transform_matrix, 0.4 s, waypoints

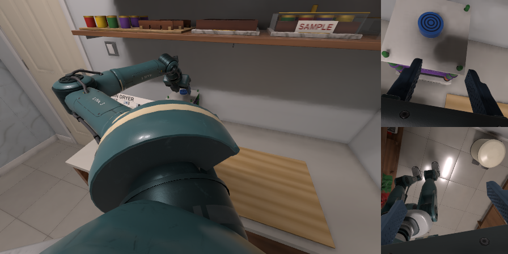R 284 -304 478, 0 0 -100, 0 -100 0, 110. L 165 768 279, 35 54 -76, 85 -53 0, 60. Base. Head 77 38. Camera 49 84 589, 18 77 -62, 97 -22 0
right matrix: 1.000 -0.001 0.000 0.284 -0.001 -1.000 -0.001 -0.304 0.000 0.001 -1.000 0.478; gripper: 0.110
left matrix: 0.406 0.846 0.346 0.165 0.648 -0.533 0.544 0.768 0.645 0.004 -0.764 0.279; gripper: 0.060
base: 0.000 0.000 0.000
head: 1.346 0.664

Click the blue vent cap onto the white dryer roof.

right matrix: 1.000 -0.001 0.000 0.284 -0.001 -1.000 0.000 -0.304 0.000 0.000 -1.000 0.478
left matrix: 0.406 0.845 0.348 0.152 0.650 -0.535 0.540 0.706 0.642 0.006 -0.766 0.296
head: 1.344 0.664
